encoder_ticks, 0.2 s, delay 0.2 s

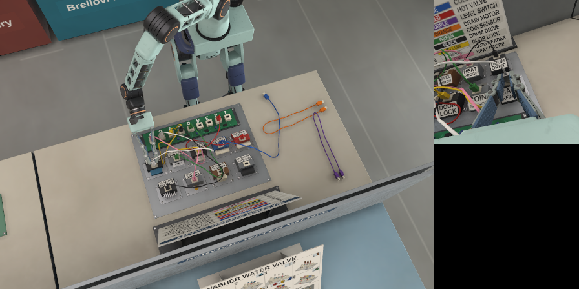R joints 52 54 -15 107 112 66 26, 481 -416 73, 90 -2 -44, -3 -100 -2, 15. Torso joints 392. Base. Camera 1041 -395 1550, -33 15 -93, 34 94 3
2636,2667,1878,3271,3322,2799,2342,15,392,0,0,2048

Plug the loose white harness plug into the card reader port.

2636,2673,1878,3267,3322,2796,2343,0,392,0,0,2048
